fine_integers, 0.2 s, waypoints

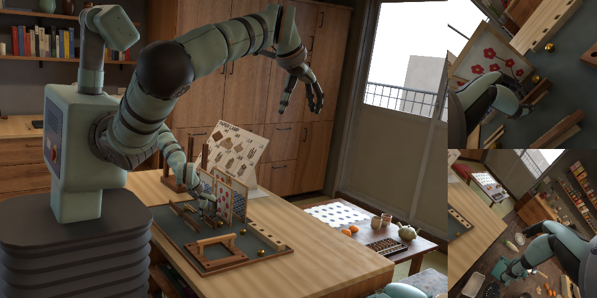R 380 -409 525, 0 0 -100, 100 0 0, 81, tips 13 -10 103, 18 89 104, 3 89 105. L 451 61 34, 0 0 -100, -100 0 0, 21, tips 13 -23 104, 18 -56 106, 4 -56 105. Base. Camera -251 -1069 664, 53 80 -27, 84 -53 8
37954,-40866,52508,22236,22173,70,8060,1260,-1028,10332,1784,8899,10428,338,8948,10526,45148,6082,3361,-22194,22218,29,2114,1291,-2254,10449,1828,-5647,10574,370,-5609,10470,0,0,0

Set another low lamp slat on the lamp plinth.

37965,-40854,52505,22244,22180,60,8060,1259,-1023,10334,1785,8896,10429,338,8944,10527,45149,6079,3370,-22194,22219,25,1343,1291,-2652,10449,1828,-5301,10524,370,-5311,10470,-15,3,0
